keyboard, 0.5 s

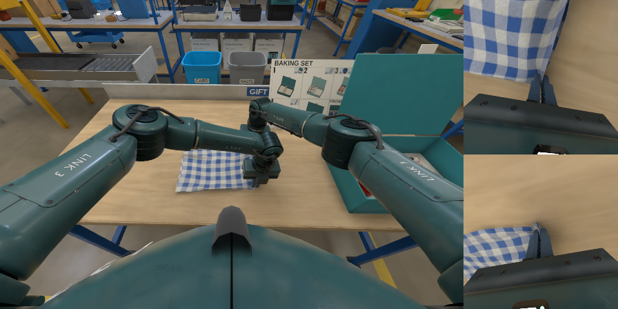R 80 535 495, -8 100 0, 100 8 4, 3. L 86 537 332, -6 100 6, 100 6 6, 4. Base. Head 0 49. Camera 551, 0 75 66, 100 0 0

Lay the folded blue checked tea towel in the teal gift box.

R> a5 r25 s1 l1 x3 L> a6 r23 l2 z2
